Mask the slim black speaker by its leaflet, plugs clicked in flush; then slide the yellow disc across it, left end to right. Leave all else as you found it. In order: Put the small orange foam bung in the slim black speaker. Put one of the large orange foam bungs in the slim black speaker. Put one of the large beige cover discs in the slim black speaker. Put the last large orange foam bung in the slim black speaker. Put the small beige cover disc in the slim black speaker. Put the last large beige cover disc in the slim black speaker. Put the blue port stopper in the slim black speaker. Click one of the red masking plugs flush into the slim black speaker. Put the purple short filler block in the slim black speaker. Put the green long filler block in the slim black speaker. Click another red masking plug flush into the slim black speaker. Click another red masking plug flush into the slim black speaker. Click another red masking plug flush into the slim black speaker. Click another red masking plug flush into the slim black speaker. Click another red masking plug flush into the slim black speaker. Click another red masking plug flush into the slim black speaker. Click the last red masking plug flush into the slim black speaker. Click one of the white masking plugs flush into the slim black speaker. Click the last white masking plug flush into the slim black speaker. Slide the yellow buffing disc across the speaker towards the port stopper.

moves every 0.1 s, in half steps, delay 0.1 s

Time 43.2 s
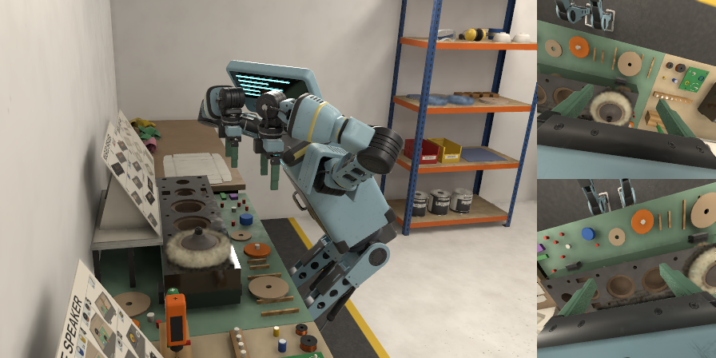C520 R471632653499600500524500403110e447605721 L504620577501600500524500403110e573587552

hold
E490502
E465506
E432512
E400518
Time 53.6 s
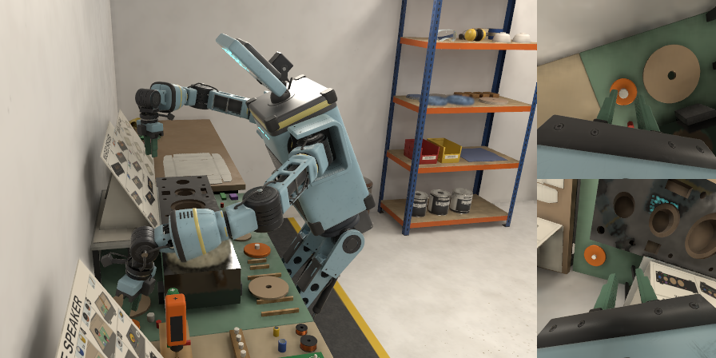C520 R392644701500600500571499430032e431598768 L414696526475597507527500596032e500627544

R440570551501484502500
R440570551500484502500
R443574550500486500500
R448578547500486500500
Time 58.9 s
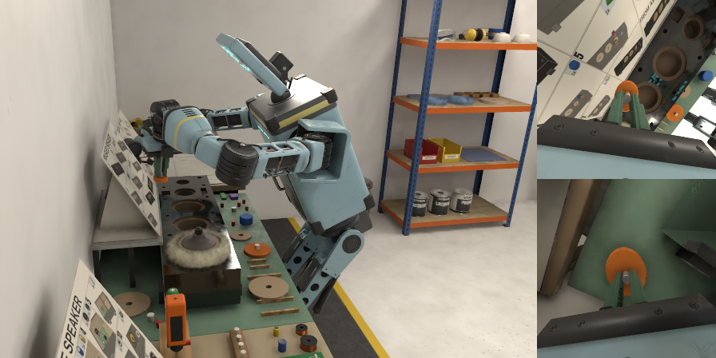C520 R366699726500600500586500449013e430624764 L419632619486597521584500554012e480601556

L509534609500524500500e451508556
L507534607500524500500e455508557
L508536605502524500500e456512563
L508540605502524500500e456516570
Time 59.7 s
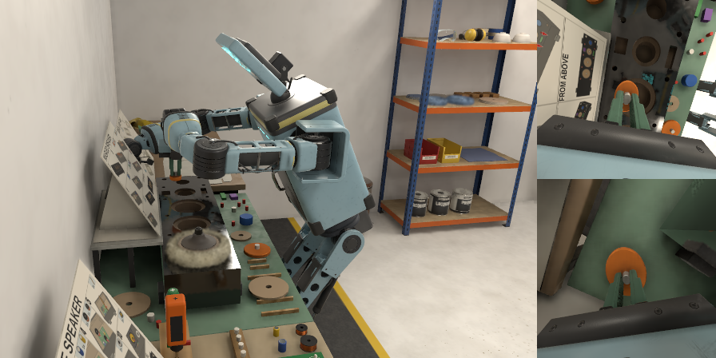C520 R366699726500600500586500449013e430624764 L422648665495597525598500520012e461607585

L508556596501522502500
L507560590500520502500
L506560569500516500500
L503558546502510500500
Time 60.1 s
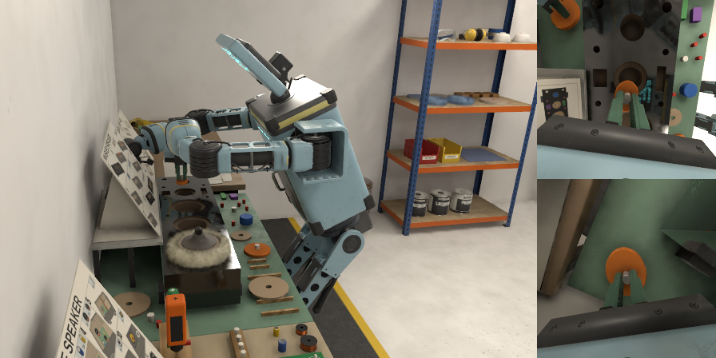C520 R366699726500600500586500449013e430624764 L424660686499597525600500504012e456613602

L501536523502506500500
L501512506500502500500
hold
hold
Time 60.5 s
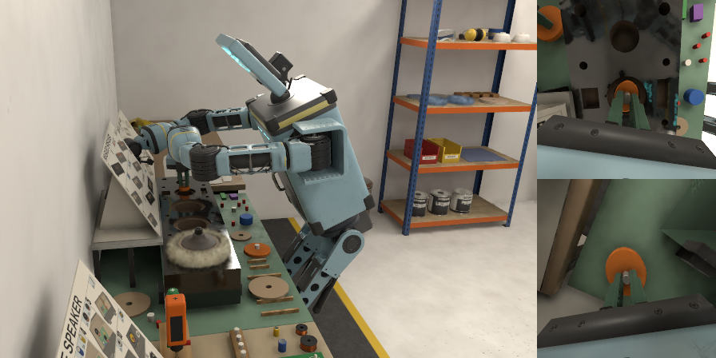C520 R366699725500600500586500449013e430624764 L424669693501597525600500498012e455618609

L503508497
L506518493
L505524495
L502526499
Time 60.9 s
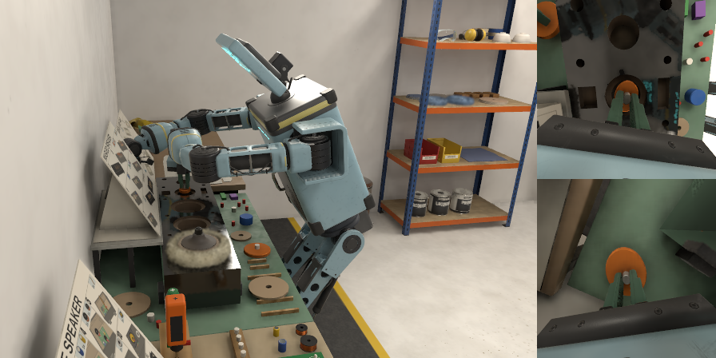C520 R366699726500600500586500449013e430624764 L425671692500597526600500499012e456619608

L500532500e502510500
L500536500
L500530500
L500524500500500500513
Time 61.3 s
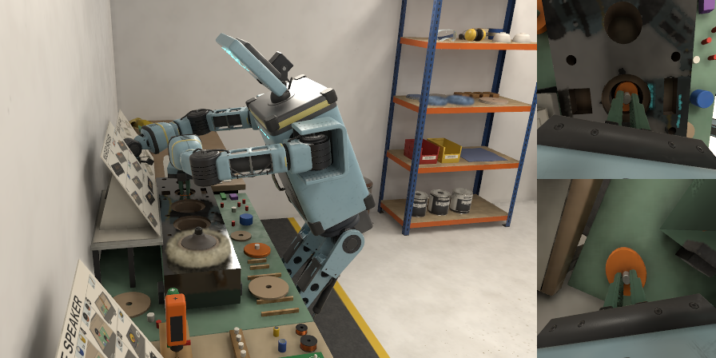C520 R366699726500600500586500449013e430624764 L425678692501597525600500499012e456622608

hold
L500504500
hold
L500498498
L500484498
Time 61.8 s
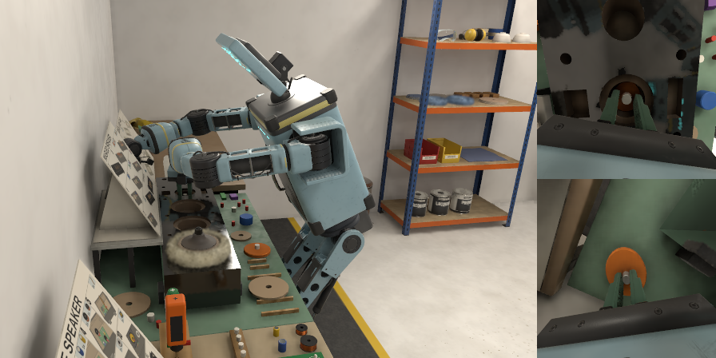C520 R366699726500600500586500449013e430624764 L425680692500597525600500499025e456623608

L500468500
L500454502
L500448500
L500466500
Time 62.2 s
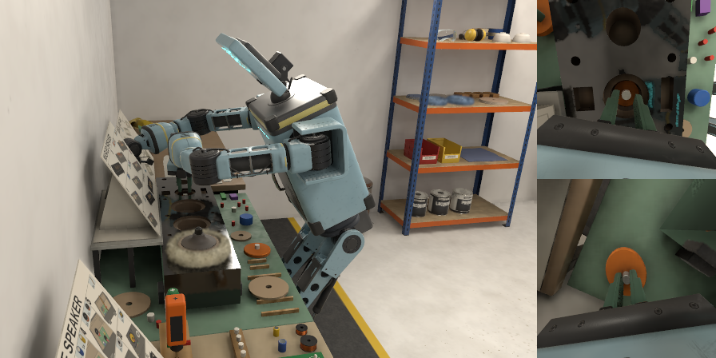C520 R366699726500600500586500449013e430624764 L425673692500597526600500499025e456621607

hold
L500500500
hold
R500494500 L500496498
R502464499 L503474478502496500500
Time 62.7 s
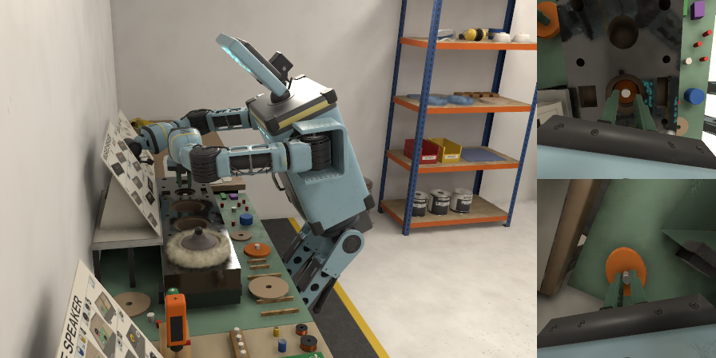C520 R366699726500600500586500449013e430624764 L425670692501597525600500499025e456618607

R503430497 L506450456504490501500e504470448
R510406494 L510442432504486501500
R517400488500502500500e503450521 L512446415504484499532
R527400482500504500500e505448522 L510450406506482499500
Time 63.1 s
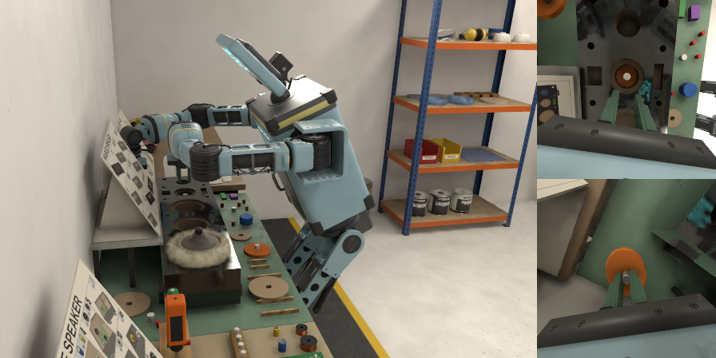C520 R368683725500600500586500449013e430619768 L427660681498596528600501507025e457614597

R537404474500506498500 L509456403506482499500
R551416467500508498500 L507462401504480499500
R560426455500508500500 L505460401504480499500
R568440447500508498500 L504462400506480499500
